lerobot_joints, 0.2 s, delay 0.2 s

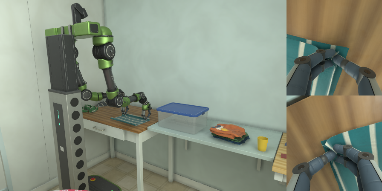R joints -8 8 84 -16 -53 -154, 582 -177 800, 1 0 -100, -98 22 -1, 0, tips 0 -6 142, 12 7 145, -12 6 144. L joints -16 10 81 -19 -54 -150, 581 104 800, 1 0 -100, 99 13 1, 0, tips 0 6 142, 12 -6 144, -12 -7 144. Torso joints 677. Base. Camera -864 -1376 1400, 75 64 -20, 65 -76 -2
{"right_j1.pos": -7.9, "right_j2.pos": 7.7, "right_j3.pos": 83.7, "right_j4.pos": -16.5, "right_j5.pos": -53.5, "right_j6.pos": -154.3, "right_grip.pos": 0, "right_thumb_x.pos": 0.0, "right_thumb_y.pos": -5.8, "right_thumb_z.pos": 141.8, "right_index_x.pos": 11.5, "right_index_y.pos": 6.5, "right_index_z.pos": 144.6, "right_middle_x.pos": -11.5, "right_middle_y.pos": 6.4, "right_middle_z.pos": 144.1, "left_j1.pos": -16.4, "left_j2.pos": 9.8, "left_j3.pos": 81.1, "left_j4.pos": -18.9, "left_j5.pos": -54.0, "left_j6.pos": -150.0, "left_grip.pos": 0, "left_thumb_x.pos": 0.0, "left_thumb_y.pos": 5.9, "left_thumb_z.pos": 142.3, "left_index_x.pos": 11.5, "left_index_y.pos": -6.5, "left_index_z.pos": 144.3, "left_middle_x.pos": -11.5, "left_middle_y.pos": -6.7, "left_middle_z.pos": 144.5, "t1.pos": 677.5, "forward.pos": 0.0, "left.pos": 0.0, "turn_left.pos": 0.0}

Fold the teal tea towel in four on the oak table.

{"right_j1.pos": -9.0, "right_j2.pos": 0.4, "right_j3.pos": 90.7, "right_j4.pos": -23.1, "right_j5.pos": -42.1, "right_j6.pos": -147.3, "right_grip.pos": 0, "right_thumb_x.pos": 0.0, "right_thumb_y.pos": 11.0, "right_thumb_z.pos": 132.0, "right_index_x.pos": 11.5, "right_index_y.pos": -9.0, "right_index_z.pos": 136.7, "right_middle_x.pos": -11.5, "right_middle_y.pos": -7.4, "right_middle_z.pos": 137.3, "left_j1.pos": -18.2, "left_j2.pos": 2.5, "left_j3.pos": 88.1, "left_j4.pos": -27.8, "left_j5.pos": -43.7, "left_j6.pos": -141.6, "left_grip.pos": 0, "left_thumb_x.pos": 0.0, "left_thumb_y.pos": -11.9, "left_thumb_z.pos": 132.3, "left_index_x.pos": 11.5, "left_index_y.pos": 8.2, "left_index_z.pos": 137.4, "left_middle_x.pos": -11.5, "left_middle_y.pos": 8.1, "left_middle_z.pos": 137.5, "t1.pos": 677.5, "forward.pos": 0.0, "left.pos": 0.1, "turn_left.pos": 0.0}
